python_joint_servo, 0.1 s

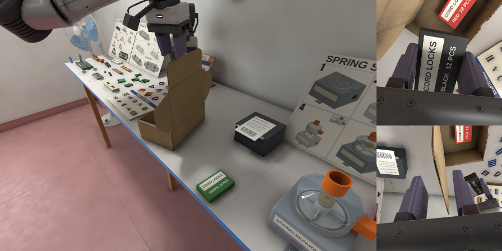R joints 50 15 -58 89 56 -100 129, 519 -24 318, -5 13 -99, -94 -33 0, 36. L joints 5 13 -29 115 19 -93 -9, 400 94 211, 23 -23 -94, -70 -71 0, 54. Torso joints 588. Base. Camera 962 -313 446, -66 48 -58, 62 79 -5
right.servo_j([0.878, 0.254, -1.005, 1.549, 0.980, -1.749, 2.255])
right.gripper.move(0.036)
left.servo_j([0.085, 0.234, -0.514, 2.003, 0.324, -1.621, -0.158])
left.gripper.move(0.054)
torso.move(0.588)
base.move(0.000, 0.000, 0.000)

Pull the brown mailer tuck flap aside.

left.servo_j([0.143, 0.179, -0.615, 1.813, 0.325, -1.503, -0.262])
left.gripper.move(0.042)
